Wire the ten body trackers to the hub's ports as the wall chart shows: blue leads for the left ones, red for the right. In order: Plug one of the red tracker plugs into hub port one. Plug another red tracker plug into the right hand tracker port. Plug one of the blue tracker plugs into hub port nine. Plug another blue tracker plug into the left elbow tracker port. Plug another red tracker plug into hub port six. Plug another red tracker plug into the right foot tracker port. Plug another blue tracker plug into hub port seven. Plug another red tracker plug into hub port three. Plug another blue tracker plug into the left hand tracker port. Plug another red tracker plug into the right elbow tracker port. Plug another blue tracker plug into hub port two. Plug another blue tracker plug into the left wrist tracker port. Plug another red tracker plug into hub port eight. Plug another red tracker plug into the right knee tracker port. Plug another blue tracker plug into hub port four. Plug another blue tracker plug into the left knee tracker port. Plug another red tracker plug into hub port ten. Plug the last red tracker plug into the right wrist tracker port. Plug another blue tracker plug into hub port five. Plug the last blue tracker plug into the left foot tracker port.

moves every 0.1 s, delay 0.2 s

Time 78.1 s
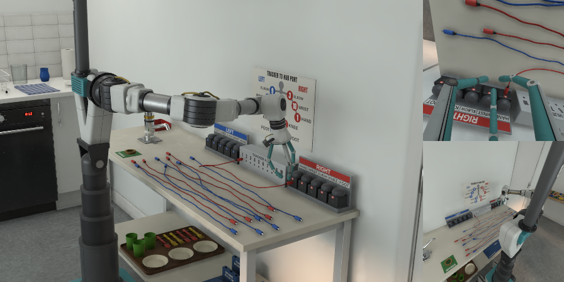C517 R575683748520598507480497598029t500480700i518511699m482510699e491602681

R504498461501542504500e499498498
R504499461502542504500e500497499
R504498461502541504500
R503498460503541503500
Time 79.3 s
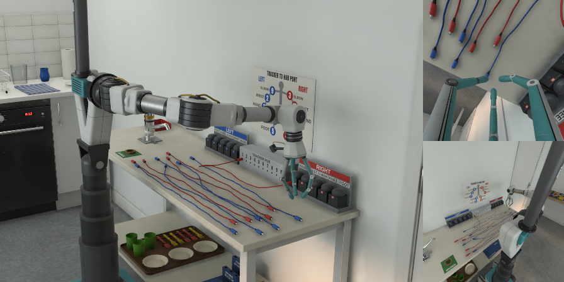C517 R579690709508600495585495552029t500480700i518511699m482510699e488604677

hold
hold
hold
hold
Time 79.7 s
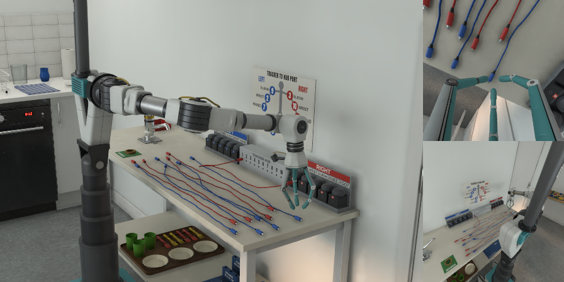C517 R579695705509600495586495551029t500480700i518511699m482510699e488605676

R498503501500499500500
R498508501500498500500
R498515501500496500500
R498520501500495500500
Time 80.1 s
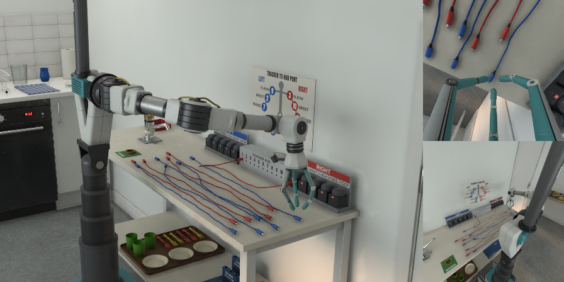C517 R579697705509600495585495552029t500480700i518511699m482510699e488605676

R498520500
R498518500
R499513500
R498509501500499500500t500503500i498498500m502499500
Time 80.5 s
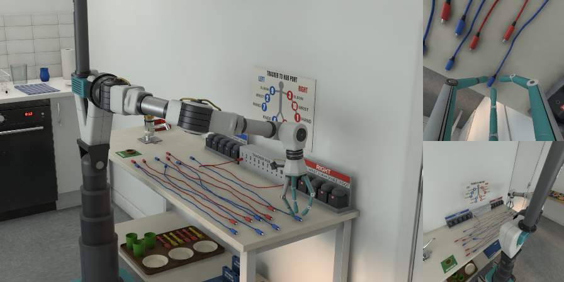C517 R579703705509600496583495555029t500480700i518511699m482510699e488607677

R498506501t500505500i496497500m504498500
R498505501t500505500
R498505500t500505500i496498500m504498500
R499505500t500505500i497498500m504498500
